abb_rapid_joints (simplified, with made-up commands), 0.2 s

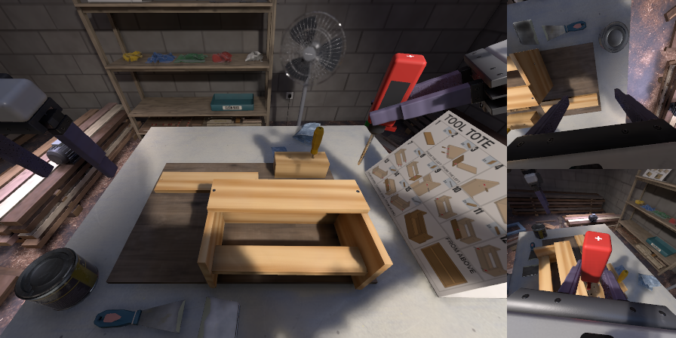R joints 105 78 -82 106 -51 63 -35, 483 -231 368, 39 73 -56, 89 -46 1, 42. L joints 138 71 -112 119 -77 93 46, 412 325 290, 26 0 -97, 1 100 0, 112. Torso joints 315. Base. Head 0 43. Camera 153 -1 530, 73 0 -68, 0 -100 0
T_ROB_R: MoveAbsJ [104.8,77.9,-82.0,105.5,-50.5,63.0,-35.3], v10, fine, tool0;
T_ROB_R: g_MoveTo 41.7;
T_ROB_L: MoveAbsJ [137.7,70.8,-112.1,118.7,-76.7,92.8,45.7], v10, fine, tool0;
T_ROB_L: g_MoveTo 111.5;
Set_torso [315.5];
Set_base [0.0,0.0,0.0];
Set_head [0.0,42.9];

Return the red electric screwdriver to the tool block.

T_ROB_R: MoveAbsJ [111.4,71.4,-85.7,106.0,-62.9,56.4,-16.5], v300, fine, tool0;
T_ROB_R: g_MoveTo 32.0;
T_ROB_L: MoveAbsJ [137.6,71.0,-112.2,118.9,-76.8,92.7,45.7], v10, fine, tool0;
Set_base [0.1,0.0,0.0];
Set_head [0.1,42.9];
